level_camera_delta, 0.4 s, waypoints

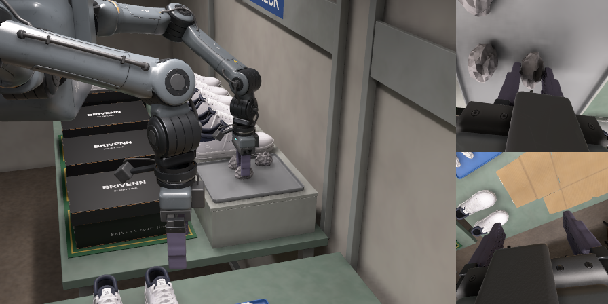R -86 569 867, 0 100 0, 3 0 -100, 94. L 47 832 1694, 0 100 0, 26 0 -97, 35. Base. Camera 1004, 0 42 91, 100 0 0

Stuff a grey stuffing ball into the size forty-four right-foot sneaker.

R500500500 L500488500500500500495 B500500500
